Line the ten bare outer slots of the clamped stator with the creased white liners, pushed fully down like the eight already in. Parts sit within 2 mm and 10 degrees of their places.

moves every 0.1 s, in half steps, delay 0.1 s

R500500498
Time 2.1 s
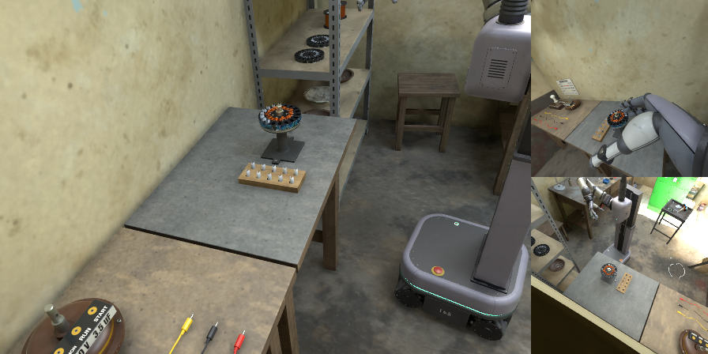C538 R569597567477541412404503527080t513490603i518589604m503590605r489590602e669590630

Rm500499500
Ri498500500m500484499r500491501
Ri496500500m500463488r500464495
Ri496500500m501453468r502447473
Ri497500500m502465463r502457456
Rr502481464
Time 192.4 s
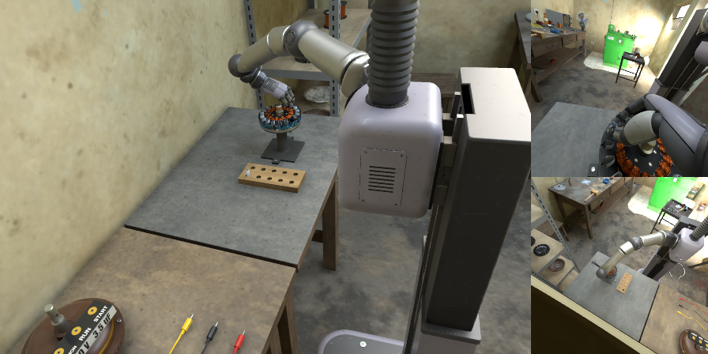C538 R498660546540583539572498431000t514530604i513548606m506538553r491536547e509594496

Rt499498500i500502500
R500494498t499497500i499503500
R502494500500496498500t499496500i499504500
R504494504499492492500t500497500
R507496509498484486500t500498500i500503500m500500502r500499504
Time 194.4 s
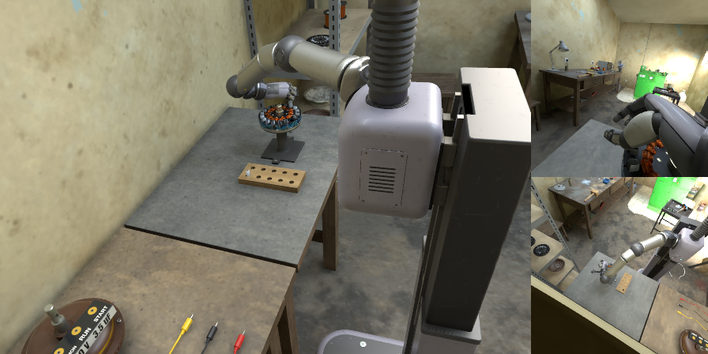C538 R500661556546568557588471463008t513525604i513555606m505536562r492533554e502601493

R502534502
R502538502r500500502
R502538504r500500503
R502534504
R502530504r501500503
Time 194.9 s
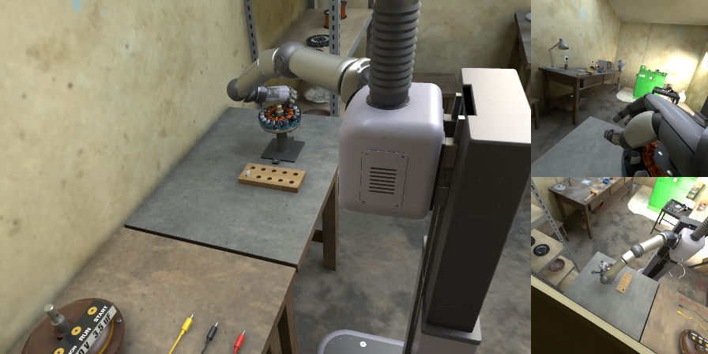C538 R500664556546569556589471463008t513525604i513555606m505536562r491534554e501605492

R502526504r501500503
R502526504
Rr501500504
hold
hold
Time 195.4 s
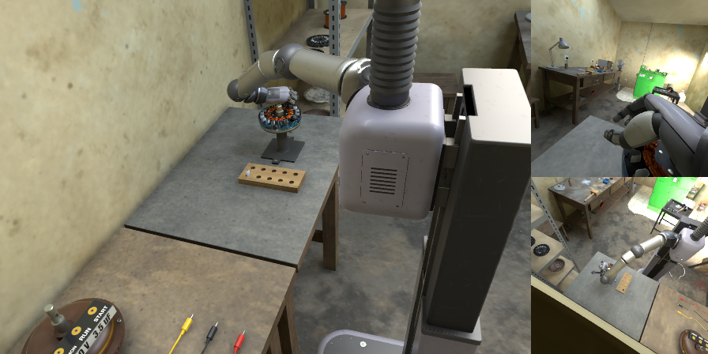C538 R500665556545569556589471464008t513525604i513555606m505536562r492534554e501606492

R500508504r500499504
R498490498
R485464478504502504500e497440494
R468438449503502510500
R448426411502504516500r500500499
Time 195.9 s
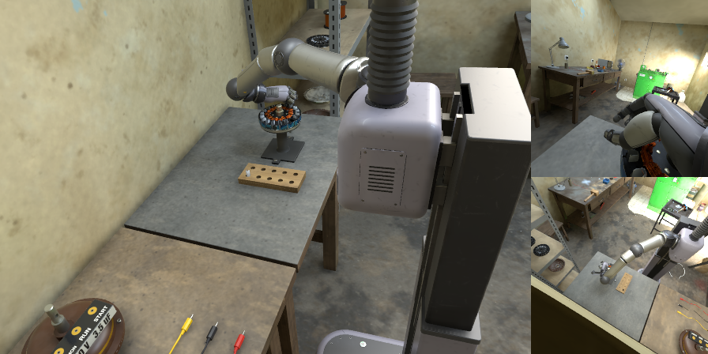C538 R499663555545570556589472463008t513525604i513555606m505536562r492533558e501603492

R432432385498504520500r500500498
R425452372497504523500
R419470368495504525500
R418492366495506525500
R418508366495506525500
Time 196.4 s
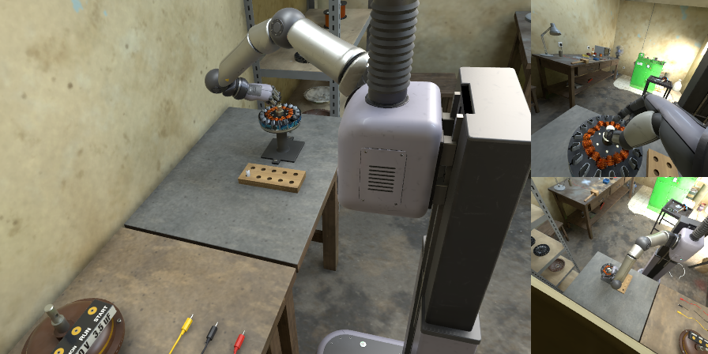C538 R484652531535577554591486462008t513525604i513555606m505536562r492533556e501584487

R421532370495506523500
R423552376495506523500
R431578387496504517500
R438594398495502513500
R450604415
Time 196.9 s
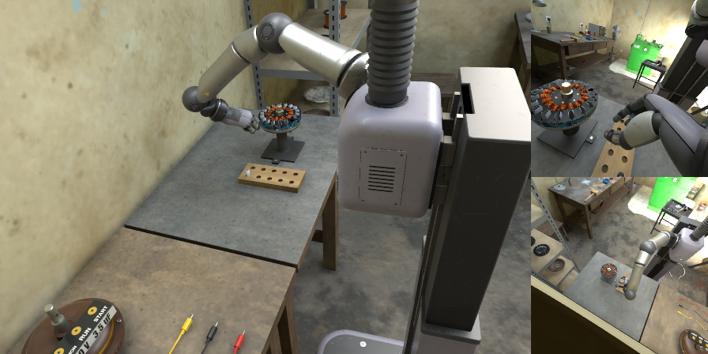C538 R467662506525582551591498459008t513525604i513555606m505536562r492533556e493583480

R460602432
R472592451
R482578466500500502500
R490560479
R495542489
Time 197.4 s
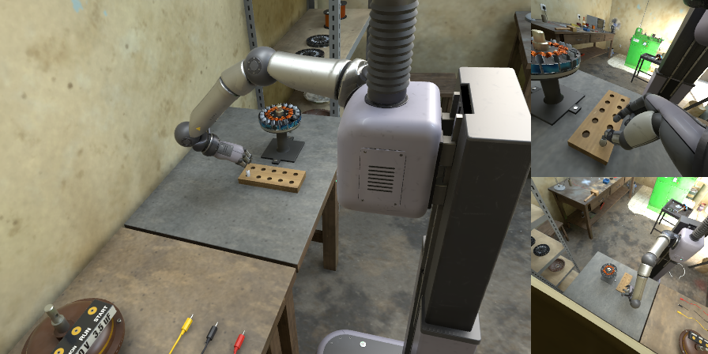C538 R460681495523583550591499458008t513525604i513555606m505536562r492533556e484599473

hold
R500510498
hold
R502500498
hold
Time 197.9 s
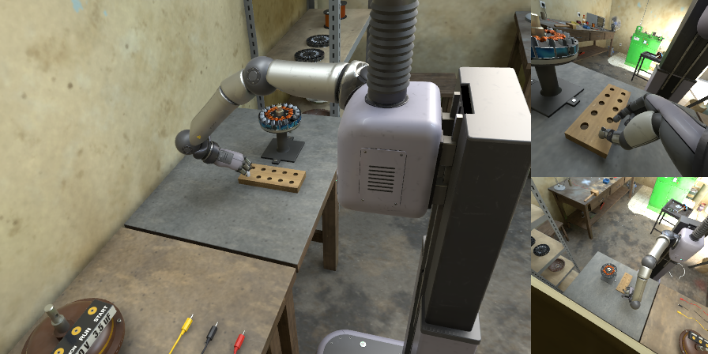C538 R459686494523584550591500459008t513525604i513555606m505536562r492533556e483604471

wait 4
R505512507
R508526515
R508532519
R508528517
R505520511
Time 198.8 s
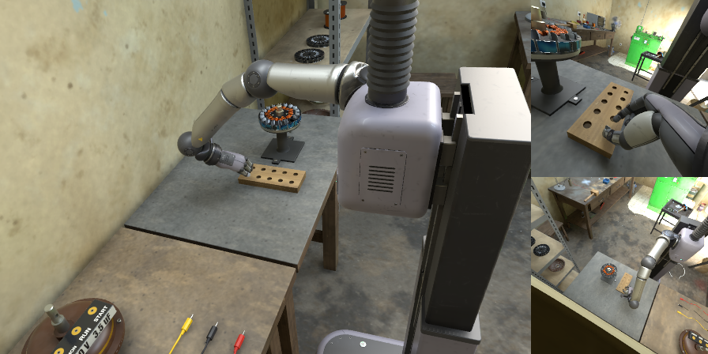C538 R460689496523584550591500459008t513525604i513555606m505536562r492533556e483607472

R505514506
hold
hold
hold
Rt499504500i500495500
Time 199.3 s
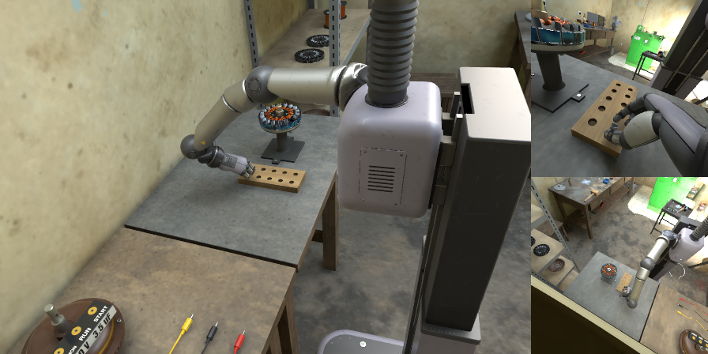C538 R461692498523584550591500459008t513525604i513555606m505536562r492533556e484610472

Ri500494500
Rt500504500i501494500
Rt500504500i501493500
Rt500504500i501494500
Rt501503499i501495498r500501499
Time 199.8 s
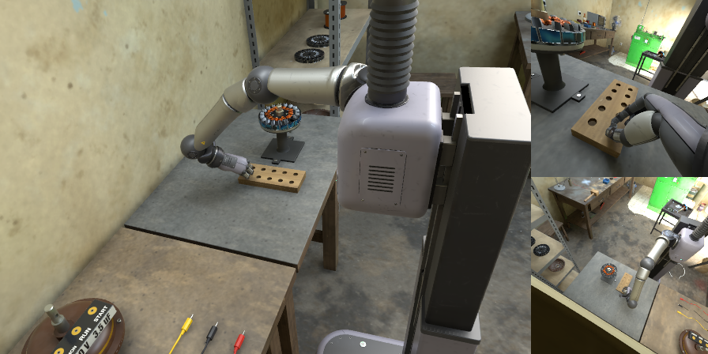C538 R461692498523584550591500459001t512529605i513548607m505536562r492533556e484610472

Rt501506498i501494497m500500498r500500497
Rm500500497
Rt501510498i501491498r500500497
Ri501491498m500500497
Ri501490497r500500498
